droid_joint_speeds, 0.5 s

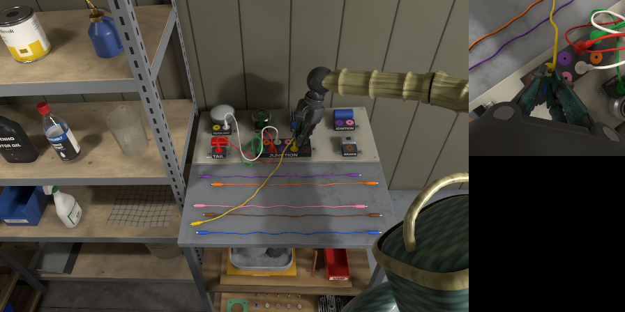R joints 110 27 64 81 -51 -70 -75, 834 -33 892, -14 29 -95, 89 46 1, 10. Torso joints 509. Base. Camera -71 274 1845, 68 -5 -73, -17 -98 -9

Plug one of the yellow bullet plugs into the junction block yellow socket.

[0.02, 0.01, 0.01, 0.00, 0.03, -0.01, -0.01, 1.00, 0.000, 0.000, 0.000, 0.000]
